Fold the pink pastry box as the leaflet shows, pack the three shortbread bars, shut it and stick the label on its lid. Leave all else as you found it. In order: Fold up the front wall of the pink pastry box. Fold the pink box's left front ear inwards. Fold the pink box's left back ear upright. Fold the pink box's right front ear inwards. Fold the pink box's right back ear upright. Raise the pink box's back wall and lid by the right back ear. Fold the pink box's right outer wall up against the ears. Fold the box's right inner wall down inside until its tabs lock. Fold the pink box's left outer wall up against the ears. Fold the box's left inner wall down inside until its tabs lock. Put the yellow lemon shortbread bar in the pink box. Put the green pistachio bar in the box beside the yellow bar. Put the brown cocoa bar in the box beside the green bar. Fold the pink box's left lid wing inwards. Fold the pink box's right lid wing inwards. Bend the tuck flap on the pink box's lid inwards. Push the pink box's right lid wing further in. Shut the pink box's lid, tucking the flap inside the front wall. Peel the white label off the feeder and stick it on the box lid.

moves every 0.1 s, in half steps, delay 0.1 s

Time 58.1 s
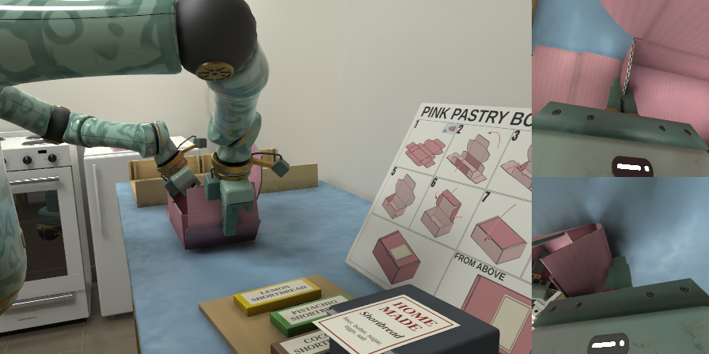C511 R478569466489593535530537412000e486488381 L463577526552584518531501405003e370524547

R491476532513508484500e498472512
R495482518511506488500e498480503 Le505500498
R499492506505502496500
hold
hold
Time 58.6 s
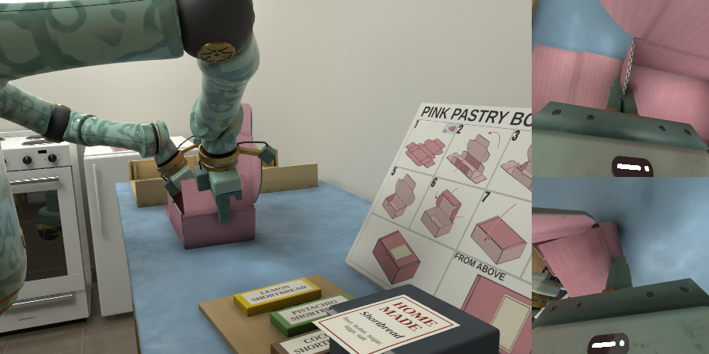C511 R477565470497591541530540413000e486484383 L463577526552584518531501405003e370523548

hold
R504474509511504492500
R506454515521510487540
R504462514523512483500
R500486512519512483500
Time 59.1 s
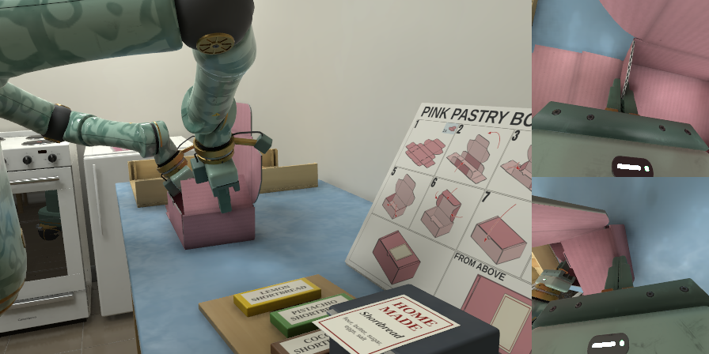C511 R477559472507586551529547417031e486481380 L463577526552584518531501405003e370523548

R495502522511508488500
R490508531504504493500
R492510530501506489500
R498510524501510482500
R500512516491508479500
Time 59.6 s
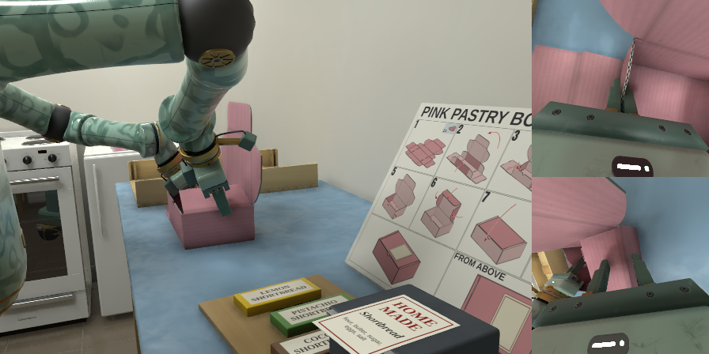C511 R476560478522581554528548417040e486486386 L463577526552584518531501405003e370523548

R500518512479506479503
R501522507470504481503
R501522503470502483503e477472570
R502514501480500491500e483484548
Re494492515
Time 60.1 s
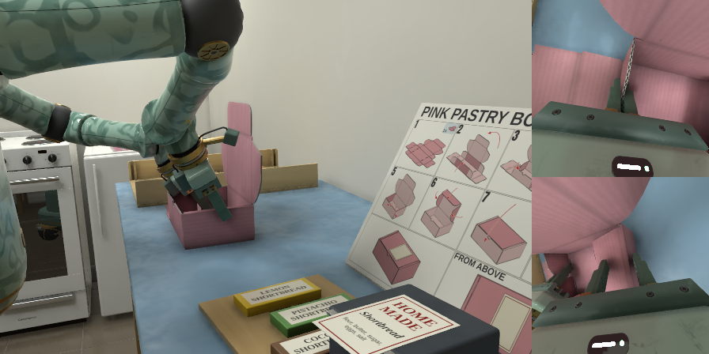C511 R475564480536586536532525409043e481482402 L463577526552584518531501405003e370523548

hold
hold
hold
hold
R503514499487500495497
R503526499475500491500
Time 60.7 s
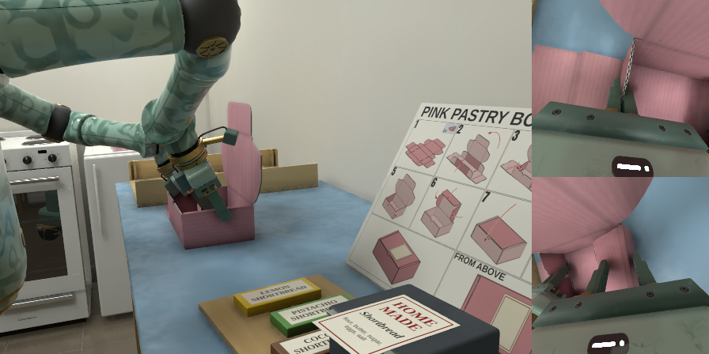C511 R476564480536587535532524408043e481481404 L463577526552584518531501405003e370523548

R503530499474500490492
R505528496477500492486
R506528494481500494500
R505526496485500494490
R504512493496500486500
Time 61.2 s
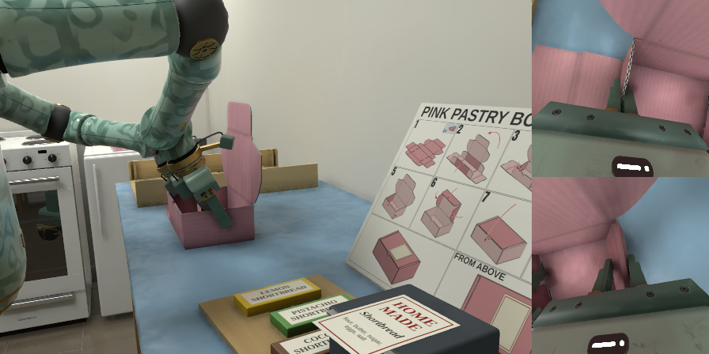C511 R476571478543589516532502405023e476482414 L463577526552584518531501405003e370523548

R503506490504500480490e495506509
R504504489504500477490e500516504
R506502490502500480490e499516506
R507504492498500487490e496508507
R507504492495500493490e497504505
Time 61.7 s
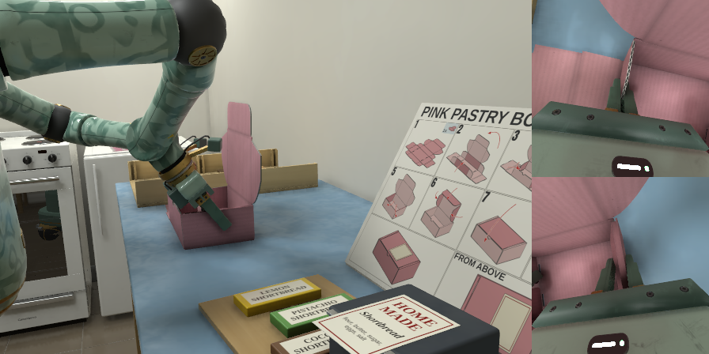C511 R476570477555580521533502406018e476484415 L463577526552584517531501405003e370523548

Re497502505
hold
hold
hold
hold
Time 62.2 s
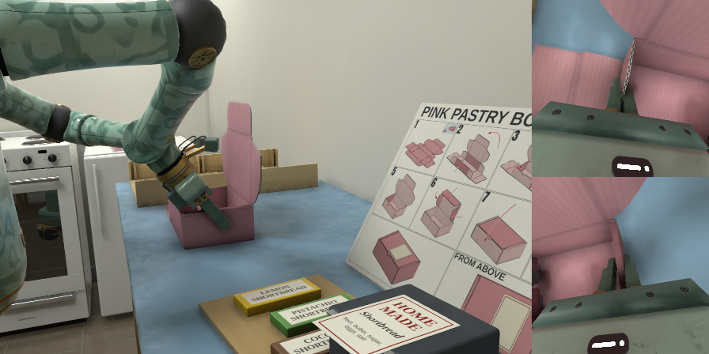C511 R476570477556580521533502406015e476484415 L463577526552584517531501405003e370523548

R505502496
R505498496
R505498496496500500490
R504498497498500499495
R503498499498500499500
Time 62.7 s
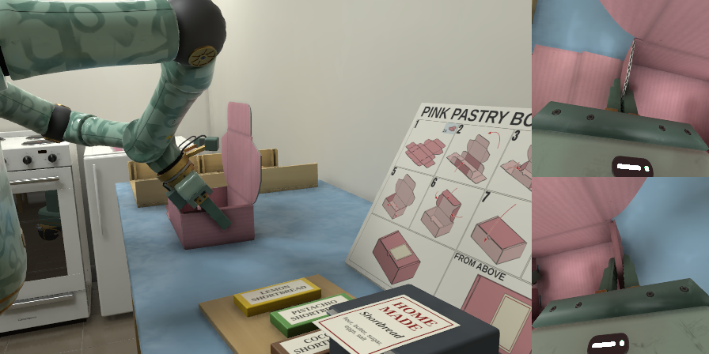C511 R477570476557580520533500405009e476484415 L463577526552584518531501405003e370523548

hold
hold
hold
hold
R502516501e505524496
R502532501e507546492
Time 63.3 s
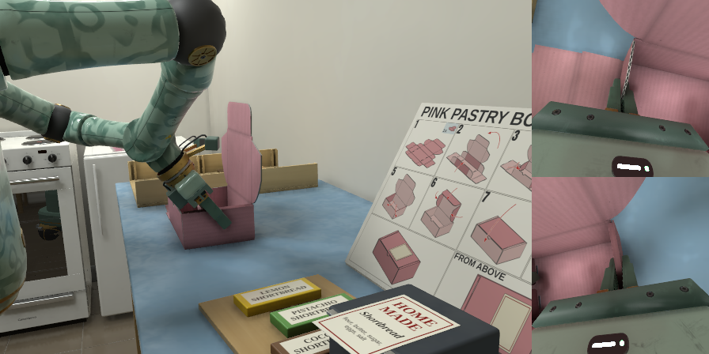C511 R477570477557580519532500405009e476485415 L464577526552584518531501405003e370523548

R502538501e505546496
R501542498
R502540501
R502536501499498502503e502536497
R502528501500498500497e501532494
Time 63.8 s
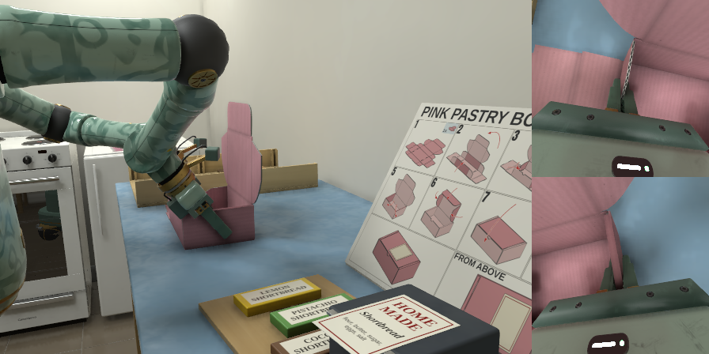C511 R477575477557580519532500405013e477492414 L464577526552584518531501405003e370523548

R503522499500500500496
hold
hold
hold
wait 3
R503508502500498496495 L501510498499500502526
